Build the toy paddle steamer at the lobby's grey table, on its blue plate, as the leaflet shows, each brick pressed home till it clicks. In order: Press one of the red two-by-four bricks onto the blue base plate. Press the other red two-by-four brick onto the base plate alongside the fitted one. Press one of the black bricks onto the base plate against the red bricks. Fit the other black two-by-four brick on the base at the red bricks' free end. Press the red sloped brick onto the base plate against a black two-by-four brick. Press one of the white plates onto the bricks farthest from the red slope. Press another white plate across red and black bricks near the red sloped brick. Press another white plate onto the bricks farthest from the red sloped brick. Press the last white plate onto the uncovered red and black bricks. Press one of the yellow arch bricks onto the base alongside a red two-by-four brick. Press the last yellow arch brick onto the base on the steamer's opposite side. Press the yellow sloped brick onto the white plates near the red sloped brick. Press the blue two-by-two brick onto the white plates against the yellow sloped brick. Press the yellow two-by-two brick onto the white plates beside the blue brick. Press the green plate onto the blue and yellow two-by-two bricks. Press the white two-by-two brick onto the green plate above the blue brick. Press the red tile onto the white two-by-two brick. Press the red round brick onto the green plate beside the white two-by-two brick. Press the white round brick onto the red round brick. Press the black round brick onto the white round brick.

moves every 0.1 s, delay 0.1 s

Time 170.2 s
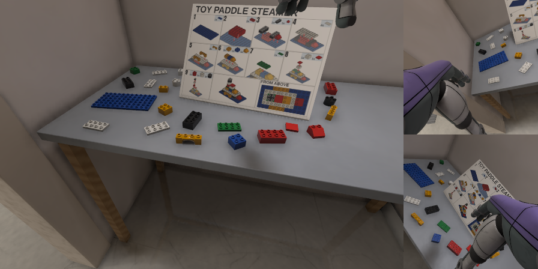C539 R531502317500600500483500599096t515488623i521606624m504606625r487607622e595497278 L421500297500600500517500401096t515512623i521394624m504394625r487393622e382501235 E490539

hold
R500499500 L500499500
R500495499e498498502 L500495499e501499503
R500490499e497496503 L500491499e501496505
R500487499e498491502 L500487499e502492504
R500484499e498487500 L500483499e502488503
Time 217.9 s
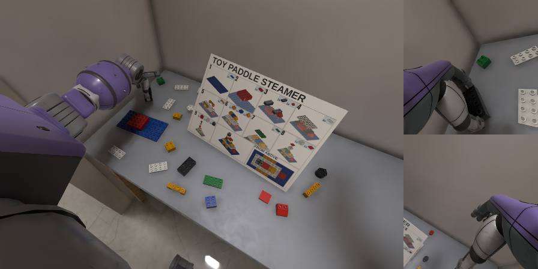C555 R593499300500600500550500587096t515488623i521606624m504606625r487607622e608499227 L439634401502600498521498402057t516488625i524416625m506416625r490458556e423569307 E530555

L477484470493521495500
L472488464496527497500
L470494460500529499500
L473504461505526501500
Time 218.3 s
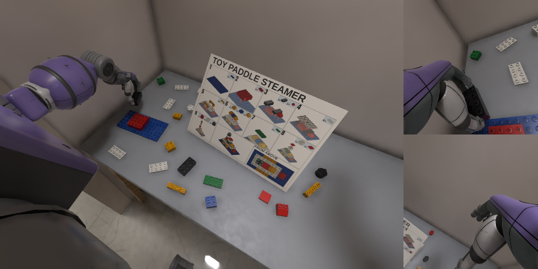C555 R593499300500600500550500587096t515488623i521606624m504606625r487607622e608499227 L430628389505599490493491401057t516488625i524416625m506416625r490458556e404561300 E530555

L480512467508521502500
L488518478506514502500
L496517491504507501500
L499511498
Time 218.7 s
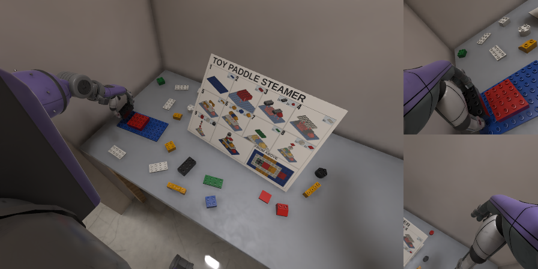C555 R593499300500600500550500587096t515488623i521606624m504606625r487607622e608499227 L421633375500600499461499408057t516488625i524416625m506416625r490458556e392553290 E530555

L500505499500501500500
hold
hold
L500506499499500500500
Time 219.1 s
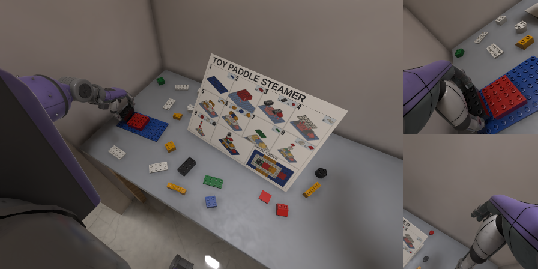C555 R593499300500600500550500587096t515488623i521606624m504606625r487607622e608499227 L421635375500600500460500408057t516488625i524416625m506416625r490458556e392555289 E530555

L501511498498501500500
L502512499
L501510500
L501508499
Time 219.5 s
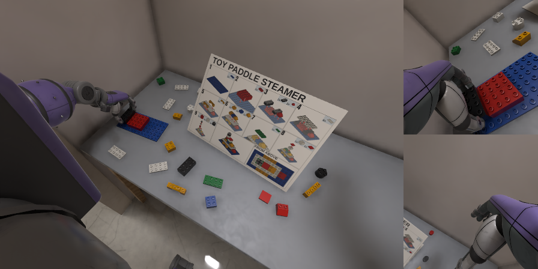C555 R593499300500600500550500587096t515488623i521606624m504606625r487607622e608499227 L422640374500600498459498409057t516488625i524416625m506416625r490458556e394558289 E530555

L501504499
L500502500
L500503500
L500504500
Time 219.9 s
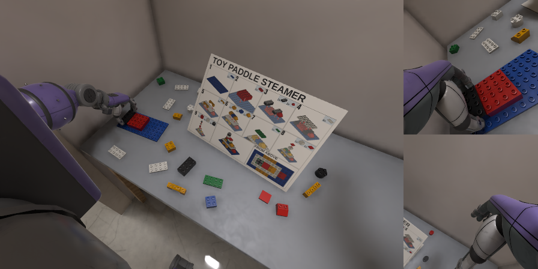C555 R593499300500600500550500587096t515488623i521606624m504606625r487607622e608499227 L422641374500600498459498409057t516489625i524416625m506416625r490458556e395560289 E530555

L499506499
L499509499
L499511498
L499514497498500501500
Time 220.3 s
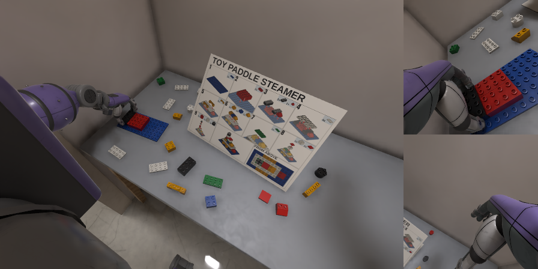C555 R593499300500600500550500587096t515488623i521606624m504606625r487607622e607499227 L422642375500600499459499409057t516489624i524417625m507417625r490458556e396561290 E530555

L498517496
L498517496
hold
Lm499517497r500499500
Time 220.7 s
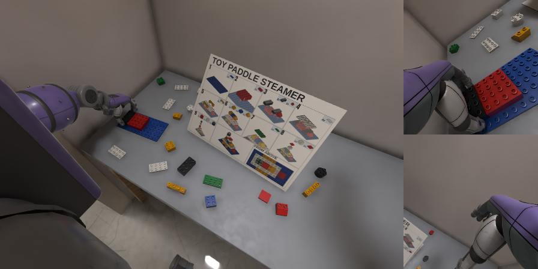C555 R593500300500600500550500587096t515488623i521606624m504606625r487607622e607499228 L422643375500600499459499409057t516490624i524418625m507418624r490458556e396561290 E530555

hold
L498513496
L499505498
L500497500
L500496501
L500497501499500500500
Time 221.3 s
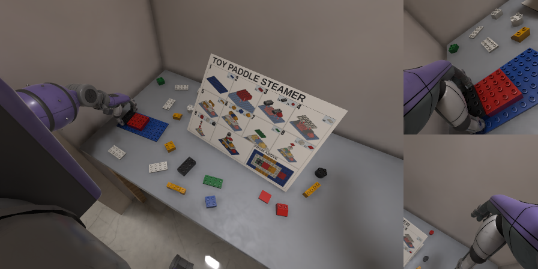C555 R593499300500600500550500587096t515488623i521606624m504606625r487607622e608499227 L422642374499600498459498409057t516490624i524417625m506417624r490457556e396560290 E530555

hold
hold
L501501500502500501500
L501501499503500502500
